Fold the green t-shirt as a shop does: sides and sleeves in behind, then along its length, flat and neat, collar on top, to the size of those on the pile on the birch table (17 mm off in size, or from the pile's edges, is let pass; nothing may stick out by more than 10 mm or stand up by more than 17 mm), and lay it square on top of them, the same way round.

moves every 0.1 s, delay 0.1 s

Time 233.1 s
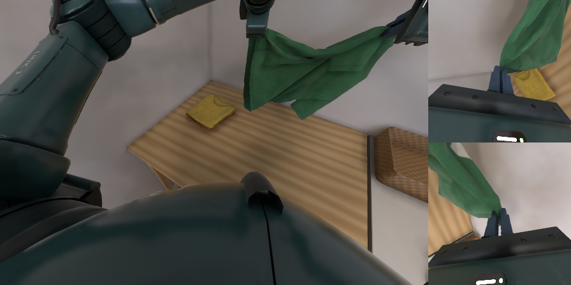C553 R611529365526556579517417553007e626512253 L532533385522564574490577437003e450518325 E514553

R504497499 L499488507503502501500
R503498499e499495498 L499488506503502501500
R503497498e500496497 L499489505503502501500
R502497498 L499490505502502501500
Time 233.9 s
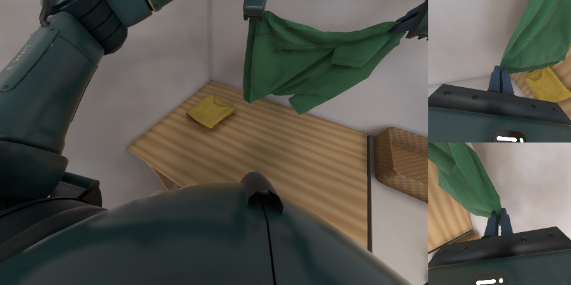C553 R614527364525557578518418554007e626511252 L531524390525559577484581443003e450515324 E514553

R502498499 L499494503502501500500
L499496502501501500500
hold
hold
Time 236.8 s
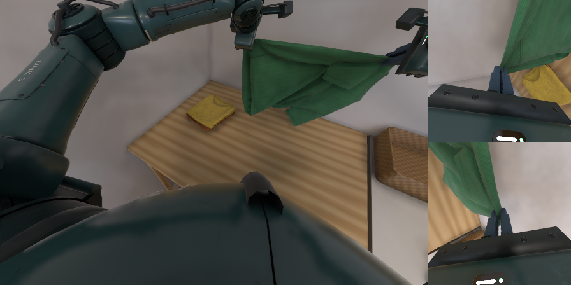C553 R617543355525559577518420557007e632519243 L529542390526558578482582445003e444524326 E514553

R495512489498500501500 L497514491498500501500
R495513489e502500492 L497514490
R496513489498500500500e501500494 L496515489499500501500
R496512489497500501500 L495515489499500501500
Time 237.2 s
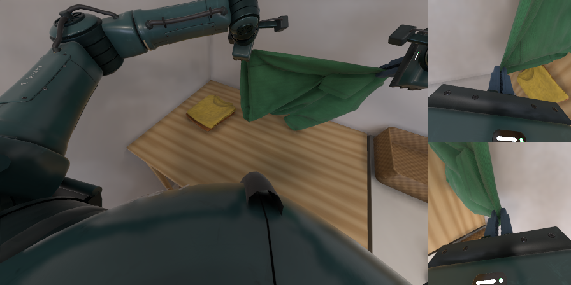C553 R615549350524561575519421558007e633520240 L528549386525559576481580444003e441526326 E514553

R496513489497500501500 L496514489498500501500
R496514489497500501500 L496514489
R496514488497500501500 L496514489497500501500
R496514488496500501500 L496514489496500501500e497502500
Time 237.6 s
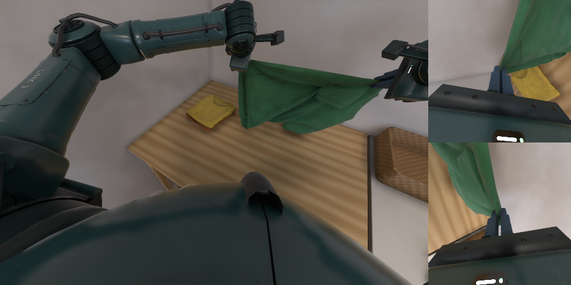C553 R613555345524564573520424561007e634522237 L526555381525561575481579442003e439529326 E514553

R497514488496501501500 L496513488496500501500e497501500
R496515488497500501500 L496514487497500501500e497503500
R496514488497500501500 L495514487497500501500e497504500
R496514488497500501500 L495514486496500502500e497504500
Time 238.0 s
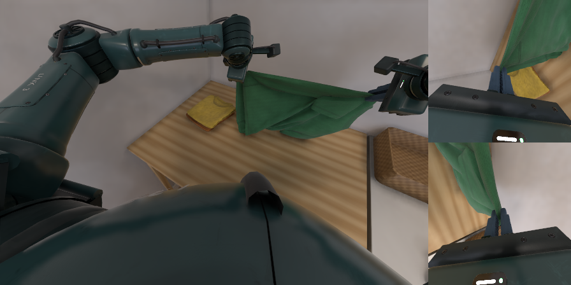C553 R611562340523568569521427565007e634524235 L524562376524565572480576438003e437531326 E514553

R495514488496500501500 L495513486496500502500e496503499
R496515488496500502500e501507495 L495513486496500501500
R496514488497500502500 L495512486496500501500
R495513487497500501500 L495512485496500501500
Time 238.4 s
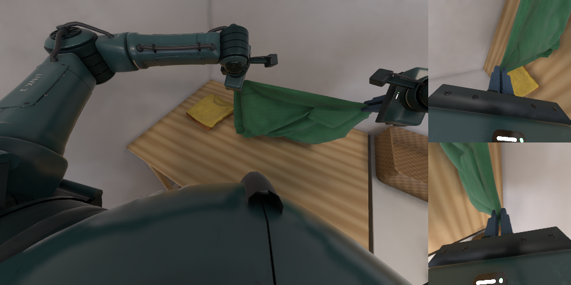C553 R610567334522573565522431569007e635525232 L522567370522570568478572434003e435531326 E514553

R496515487496500501500 L494514485496500502500
R496515487496500501500 L495513485496500502500
R496514487496500501500 L495513485496500501500
R496513487497500501500 L495513485497500501500
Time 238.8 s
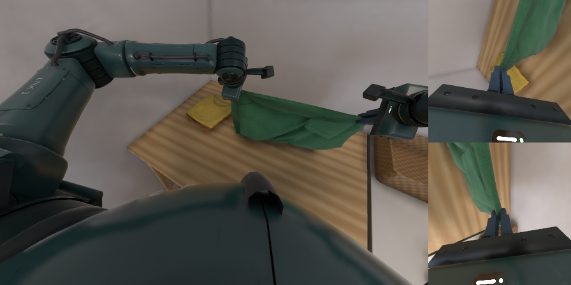C553 R608574329520576562524435572007e635527230 L520573363521574564477567430003e433533326 E514553

R496514487496500501500 L495513486497500502500
R495514487496500501500 L495513486496500502500
R495514487496500502500 L495513486496500501500
R495513487495500502500 L495513487496500501500
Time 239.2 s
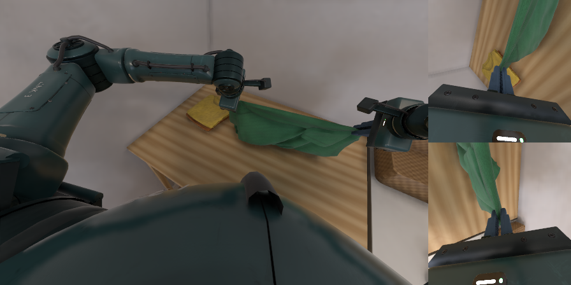C553 R606580323519580557524439576007e636529228 L518579357519578560475563426003e432536326 E514553

R496513488495500502500 L495513487495500502500
R496513488496500501500 L496513487495500502500
R496513487496500501500 L496513487495500502500
R496512487496500502500 L495512487495500502500
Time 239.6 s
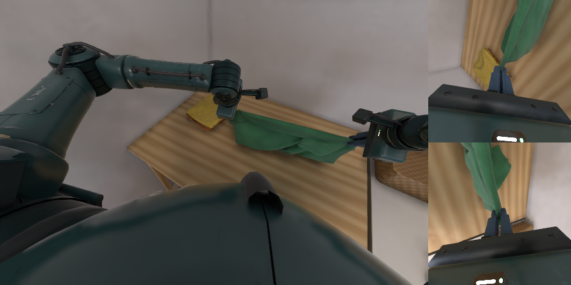C553 R604586317517584552526445580006e636531226 L516585351518582555474557422003e431538325 E514553

R496512488495500502500 L495512487495500501500
R495512488495500501500 L496513487495500501500
R495511488496500501500 L496513488495500502500
R496511488496500501500 L496511488496500502500
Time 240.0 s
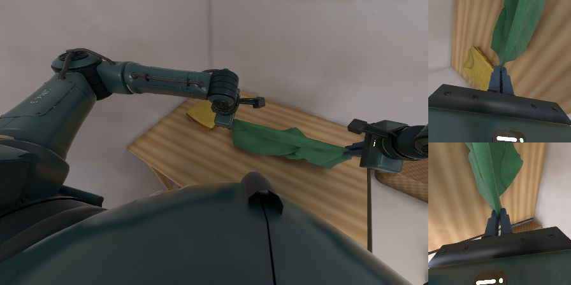C553 R602591312515587546527451583006e636532225 L514590346516586548473551418003e430541325 E514553

R497511488496500502500 L496511488496500502500
R496511488496500502500 L495512489496500502500
R496511489496500501500 L496511489496500501500
R496510490496500501500 L496510489496500501500
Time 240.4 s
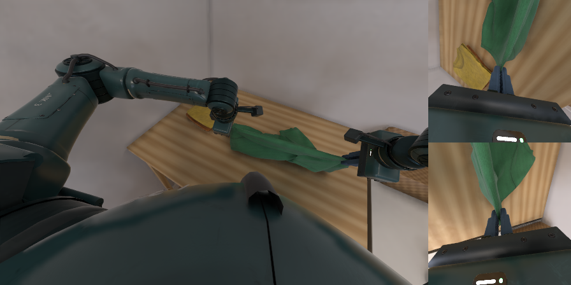C553 R601596307513590541528457586006e636533223 L512595340514589543472545415003e430543325 E514553

R496509490497500501500 L496510490496500501500
R497509489497500501500 L496510490496500501500
R497509489497500501500 L497510490496500502500
R497509490496500501500 L497509490496500502500
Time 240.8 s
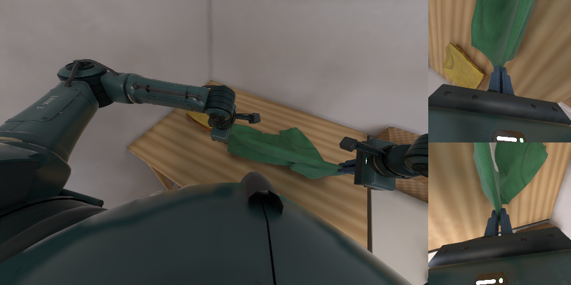C553 R599600302512592536528462588006e636534222 L511600336513592538471540413003e429545324 E514553

R497509491496500501500 L497509490497500501500
R497508491497500501500 L496509491497500501500
R497507491498500501500 L497508492497500501500
R497507492497500501500 L497508492497500501500
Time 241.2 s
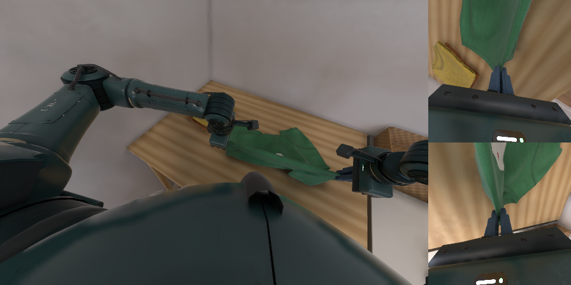C553 R598604298511594532529467590006e636535222 L510604332511594533471535411003e429547324 E514553

R497507492497500501500 L497508492497500501500
R497507492498500501500 L497507493497500501500
R498506492498500501500 L498507493497500501500
R498506493497500501500 L498507493497500501500
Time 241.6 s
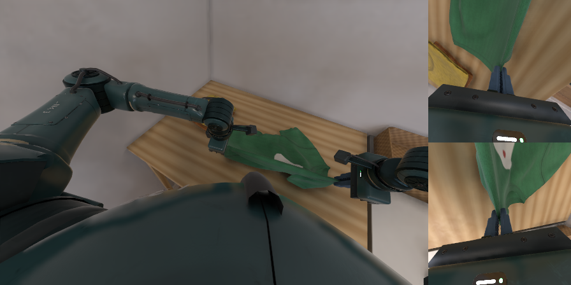C553 R596607294509595528529470591006e636535221 L508607328510595529470530410003e429549324 E514553

R498506494 L498506494498500501500
R498505494498500500500 L498505494498500501500e500498501
Re500497501 Le500497501
hold
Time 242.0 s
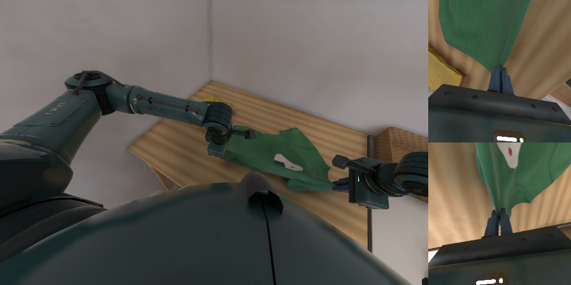C553 R596610291508596525530474592006e636536221 L508610325508596525470527408003e429550324 E514553

R500500501
hold
R500500500
hold
